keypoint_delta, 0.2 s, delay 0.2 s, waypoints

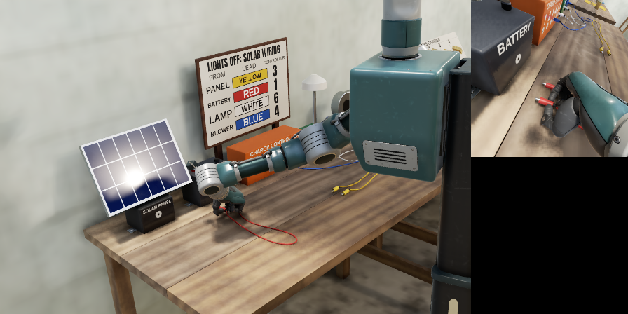R -95 762 1432, -22 94 26, 75 0 66, 1, tips 18 34 105, 19 57 107, 6 43 71, -10 40 63, -21 40 57. Base. Camera 770, -3 37 93, 100 8 0

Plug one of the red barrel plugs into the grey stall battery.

R530463537485498484478502479t499501499i500497498m500500495r500500496l500500497 B500499500
